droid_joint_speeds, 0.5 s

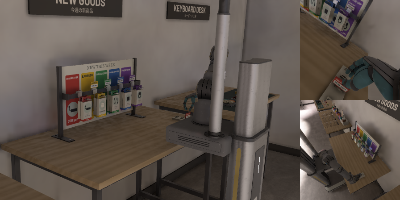R joints 77 48 16 88 43 48 -92, 367 -358 84, 6 25 -97, 100 -1 6, 16, tips 12 25 104, 18 53 105, 4 54 105. Torso joints 575. Base. Camera -687 1516 622, 57 -79 -22, -81 -59 3

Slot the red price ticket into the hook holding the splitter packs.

[0.00, 0.00, 0.00, 0.01, 0.00, -0.01, -0.01, 0.81, 0.000, 0.000, 0.000, 0.000, 0.000, 0.000, 0.000, 0.000, 0.000, 0.000, 0.000, 0.000, 0.000]
